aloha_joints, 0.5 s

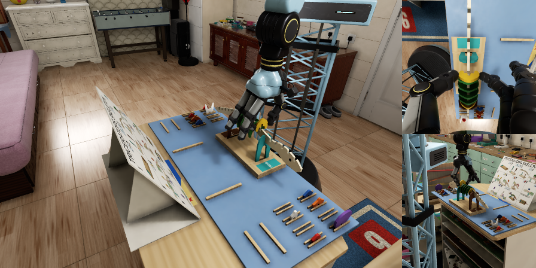R joints -6 48 -7 121 25 12 13, 590 -3 950, 0 -1 -100, 80 -60 1, 43, tips 0 -34 176, 30 95 176, 0 32 178, -30 103 174. Torso joints 728. Base. Camera 1263 129 1348, -74 -38 -56, -46 89 -1
[-0.108, 0.841, -0.127, 2.115, 0.436, 0.208, 0.235, 0.28, 0.000, -0.034, 0.176, 0.030, 0.095, 0.176, 0.000, 0.032, 0.178, -0.030, 0.103, 0.174, 0.728, 0.000, 0.000, 0.000]

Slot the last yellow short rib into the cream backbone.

[-0.091, 0.874, -0.108, 2.107, 0.440, 0.177, 0.229, 0.19, 0.000, -0.028, 0.174, 0.030, 0.095, 0.177, 0.000, 0.020, 0.175, -0.030, 0.108, 0.170, 0.728, 0.000, 0.000, 0.000]
